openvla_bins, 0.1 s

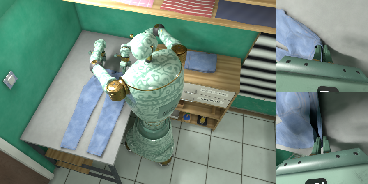R -113 -153 1848, -9 82 56, 26 -53 81, 9. L -311 -199 1885, -8 82 57, 26 -53 81, 8. Base. Camera 1501, -2 -54 -84

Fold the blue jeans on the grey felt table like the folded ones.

128 127 128 130 128 128 31 128 127 128 130 129 128 34 128 128 128
